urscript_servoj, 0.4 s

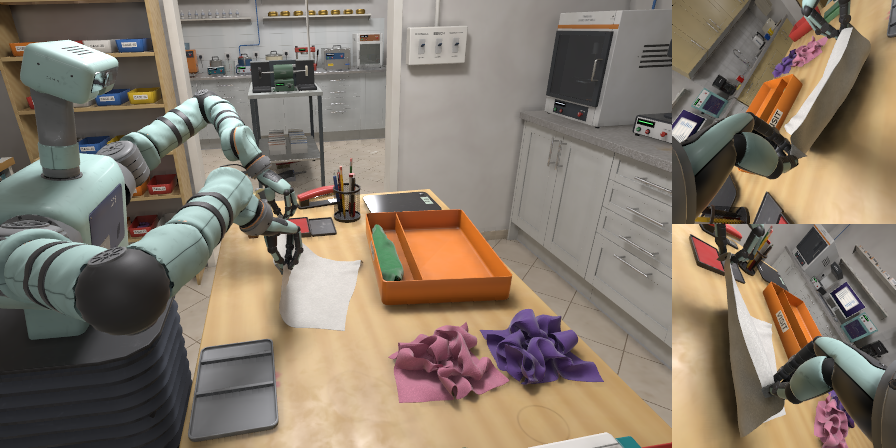R joints 93 70 -68 129 -135 78 -145, 469 -109 1026, 7 0 -100, 87 50 6, 0, tips 11 29 105, 16 40 104, 2 38 105. L joints 109 76 -87 130 86 -64 77, 466 123 1027, 8 0 -100, -86 50 -6, 0, tips 14 -33 103, 17 -45 104, 3 -44 104. Torso joints 214. Base. Camera 476 -868 1448, 11 90 -41, 99 -13 -3
servoj([1.6237, 1.2293, -1.1828, 2.2467, -2.3488, 1.3537, -2.5365]) # right
rq_move(255) # right
set_thumb([0.011, 0.029, 0.105]) # right
set_index([0.016, 0.040, 0.104]) # right
set_middle([0.002, 0.038, 0.105]) # right
servoj([1.8993, 1.3210, -1.5257, 2.2711, 1.5090, -1.1149, 1.3373]) # left
rq_move(255) # left
set_thumb([0.014, -0.033, 0.103]) # left
set_index([0.017, -0.045, 0.104]) # left
set_middle([0.003, -0.044, 0.104]) # left
set_torso([0.214])
set_base([0.000, 0.000, 0.0000])

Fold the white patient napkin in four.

servoj([1.6938, 1.2719, -1.1395, 2.2205, -2.2957, 1.3664, -2.5996]) # right
set_thumb([0.013, 0.042, 0.101]) # right
set_index([0.016, 0.031, 0.100]) # right
set_middle([0.004, 0.034, 0.103]) # right
servoj([1.9786, 1.3221, -1.4827, 2.2348, 1.5823, -1.1614, 1.3106]) # left
set_thumb([0.014, -0.040, 0.101]) # left
set_index([0.017, -0.040, 0.102]) # left
